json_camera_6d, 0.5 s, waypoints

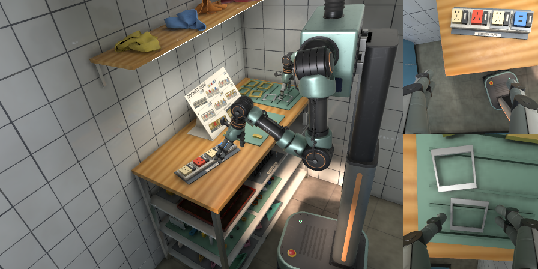R 543 -275 1975, 5 77 63, 49 -57 66, 89, tips 0 -54 146, 12 53 147, -12 52 147. L 124 72 1284, -12 74 66, 74 -38 56, 126, tips 0 75 145, 12 -74 147, -12 -74 147. Base. Camera 1011, -15 -82 -56
{"right": {"position": [0.543, -0.275, 1.975], "rotation": [-0.872, -0.276, 0.404, 0.487, -0.570, 0.662], "gripper": 0.089, "thumb": [0.000, -0.054, 0.146], "index": [0.012, 0.053, 0.147], "middle": [-0.012, 0.052, 0.147]}, "left": {"position": [0.124, 0.072, 1.284], "rotation": [-0.667, -0.554, 0.498, 0.736, -0.385, 0.557], "gripper": 0.126, "thumb": [0.000, 0.075, 0.145], "index": [0.012, -0.074, 0.147], "middle": [-0.012, -0.074, 0.147]}, "base": [0.000, 0.000, 0.000]}

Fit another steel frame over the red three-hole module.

{"right": {"position": [0.545, -0.252, 1.987], "rotation": [-0.850, -0.316, 0.421, 0.525, -0.566, 0.635], "gripper": 0.090, "thumb": [0.000, -0.055, 0.146], "index": [0.012, 0.053, 0.146], "middle": [-0.012, 0.053, 0.147]}, "left": {"position": [0.124, 0.072, 1.283], "rotation": [-0.667, -0.554, 0.498, 0.736, -0.385, 0.557], "gripper": 0.126, "thumb": [0.000, 0.075, 0.145], "index": [0.012, -0.074, 0.147], "middle": [-0.012, -0.074, 0.147]}, "base": [0.000, 0.000, 0.000]}
